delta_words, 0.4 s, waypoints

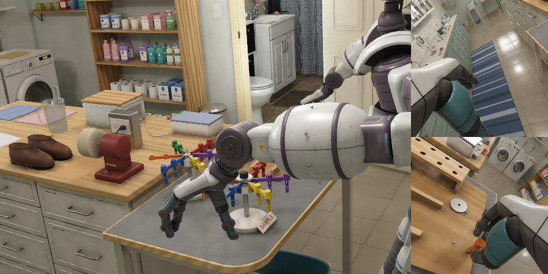R 415 868 2398, 0 100 0, -79 0 61, 24, tips 22 37 153, 34 81 154, 9 80 154. L -67 617 1065, 0 100 0, 94 0 -33, 119, tips 21 14 152, 30 -130 154, 6 -130 154. Base. Camera 952, -3 35 94, 100 9 0

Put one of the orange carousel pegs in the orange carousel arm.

R right 0 ccw 1 close 12t500507500i500495500m500493500 L right 0 tipaway 0 B500500500
